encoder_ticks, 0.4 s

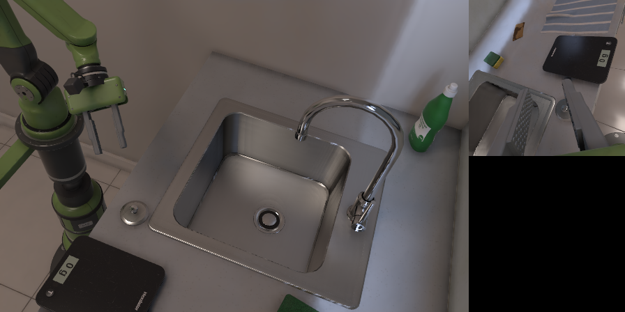R joints -4 -17 146 -90 47 -68, 285 -129 1116, 55 -59 -58, -80 -56 -19, 40. Camera 658 -574 1827, -16 59 -79, 93 36 8
2002,1852,3714,1019,2580,1273,40

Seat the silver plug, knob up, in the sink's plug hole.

1965,2091,3694,996,2583,1433,40
